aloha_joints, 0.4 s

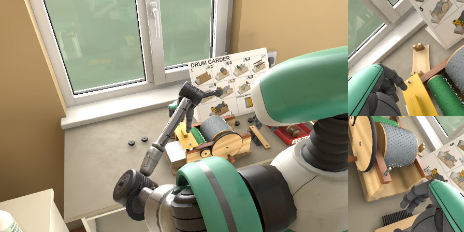R joints 64 73 -72 108 85 -48 -9, 480 -253 958, -1 -1 -100, 75 66 -1, 35, tips 15 21 124, 23 71 125, 6 72 125, -10 40 66, -22 39 60. L joints 53 23 -46 102 25 -96 46, 542 72 1024, -1 3 -100, -100 -1 1, 35, tips 15 -12 124, 15 -81 125, 7 -43 74, -10 -41 66, -21 -39 60. Torso joints 319. Base. Camera -215 331 1655, 77 -22 -59, -31 -95 -5
[0.934, 0.393, -0.800, 1.782, 0.430, -1.681, 0.811, 0.36, 0.015, -0.012, 0.124, 0.015, -0.081, 0.125, 0.007, -0.043, 0.074, -0.010, -0.041, 0.066, -0.021, -0.039, 0.060, 1.122, 1.276, -1.248, 1.891, 1.479, -0.833, -0.165, 0.37, 0.015, 0.021, 0.124, 0.023, 0.071, 0.125, 0.006, 0.072, 0.125, -0.010, 0.040, 0.066, -0.022, 0.039, 0.060, 0.319, 0.000, 0.000, 0.000]

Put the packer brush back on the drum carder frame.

[0.961, 0.388, -0.794, 1.781, 0.447, -1.706, 0.808, 0.37, 0.015, -0.013, 0.124, 0.015, -0.080, 0.125, 0.007, -0.043, 0.074, -0.010, -0.041, 0.066, -0.021, -0.039, 0.060, 1.081, 1.206, -1.225, 1.729, 1.731, -0.898, -0.660, 0.31, 0.015, 0.022, 0.125, 0.023, 0.071, 0.126, 0.006, 0.072, 0.126, -0.010, 0.041, 0.066, -0.021, 0.039, 0.060, 0.319, 0.000, 0.000, 0.000]
